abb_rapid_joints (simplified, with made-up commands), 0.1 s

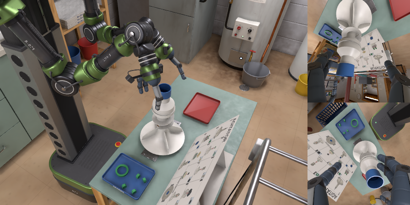R joints -21 17 115 -34 -104 -140, 535 -113 1106, 0 -1 -100, -81 59 0, 85, tips 0 -51 146, 12 52 147, -12 52 147. L joints -15 -7 124 -14 -64 -111, 532 71 1053, 41 -51 -76, 78 62 0, 125, tips 0 72 146, 12 -70 147, -12 -70 147. Torso joints 736. Base. Camera 805 -683 1722, -29 64 -71, 91 41 0
T_ROB_R: MoveAbsJ [-20.9,16.6,115.4,-34.0,-104.4,-140.2], v10, fine, tool0;
T_ROB_R: g_MoveTo 85.5;
T_ROB_R: Set_thumb [0.0,-50.9,145.6];
T_ROB_R: Set_index [11.5,51.7,147.1];
T_ROB_R: Set_middle [-11.5,51.7,147.1];
T_ROB_L: MoveAbsJ [-14.9,-7.1,124.1,-14.4,-64.0,-111.3], v10, fine, tool0;
T_ROB_L: g_MoveTo 125.0;
T_ROB_L: Set_thumb [0.0,71.9,145.7];
T_ROB_L: Set_index [11.5,-70.2,147.2];
T_ROB_L: Set_middle [-11.5,-70.1,146.7];
Set_torso [736.2];
Set_base [0.0,0.0,0.0];

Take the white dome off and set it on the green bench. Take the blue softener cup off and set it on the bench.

T_ROB_R: MoveAbsJ [-28.2,21.3,109.0,-33.9,-103.4,-138.2], v400, fine, tool0;
T_ROB_R: g_MoveTo 53.0;
T_ROB_R: Set_thumb [0.0,-35.8,144.3];
T_ROB_R: Set_index [11.5,40.1,146.8];
T_ROB_R: Set_middle [-11.5,40.1,146.8];
T_ROB_L: MoveAbsJ [-20.1,-13.2,117.7,-19.0,-43.5,-94.3], v400, fine, tool0;
T_ROB_L: g_MoveTo 126.1;
T_ROB_L: Set_thumb [0.0,72.5,145.6];
T_ROB_L: Set_index [11.5,-71.4,147.2];
T_ROB_L: Set_middle [-11.5,-71.1,146.7];
